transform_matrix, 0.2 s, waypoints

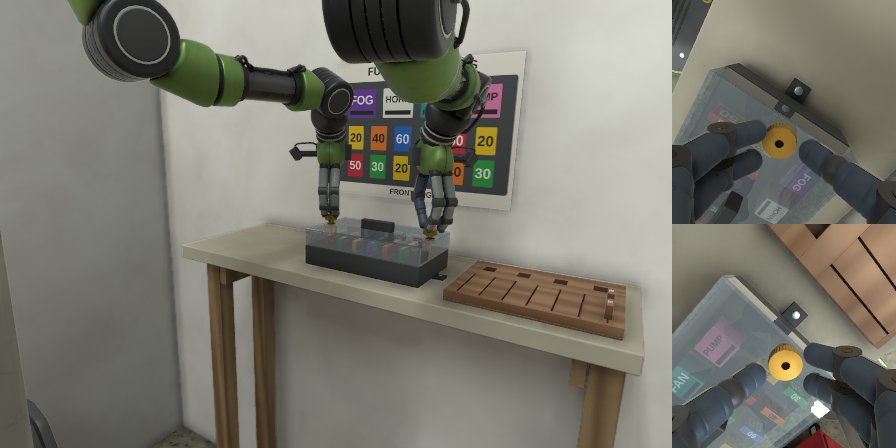R 593 -107 952, -6 -3 -100, -64 -77 6, 25, tips 0 -21 144, 12 22 146, -12 20 146. L 597 110 952, -6 -5 -100, 88 47 -7, 23, tips 0 19 144, 12 -20 146, -12 -22 146. Base. Camera -151 -390 1118, 82 53 -22, 55 -84 1
right matrix: 0.767 -0.639 -0.060 0.593 -0.641 -0.767 -0.028 -0.107 -0.028 0.060 -0.998 0.952; gripper: 0.025; thumb: 0.000 -0.021 0.144; index: 0.012 0.022 0.146; middle: -0.012 0.020 0.146
left matrix: -0.471 0.880 -0.057 0.597 0.882 0.469 -0.046 0.110 -0.014 -0.072 -0.997 0.952; gripper: 0.023; thumb: 0.000 0.019 0.144; index: 0.012 -0.020 0.146; middle: -0.012 -0.022 0.146
base: 0.000 0.000 0.000

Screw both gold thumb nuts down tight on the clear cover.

right matrix: 0.994 -0.106 -0.031 0.592 -0.108 -0.993 -0.049 -0.107 -0.026 0.052 -0.998 0.954; gripper: 0.028; thumb: 0.000 -0.022 0.145; index: 0.012 0.023 0.146; middle: -0.012 0.022 0.146
left matrix: -0.881 0.472 -0.022 0.595 0.472 0.879 -0.070 0.111 -0.014 -0.072 -0.997 0.954; gripper: 0.027; thumb: 0.000 0.022 0.145; index: 0.012 -0.022 0.146; middle: -0.012 -0.023 0.147
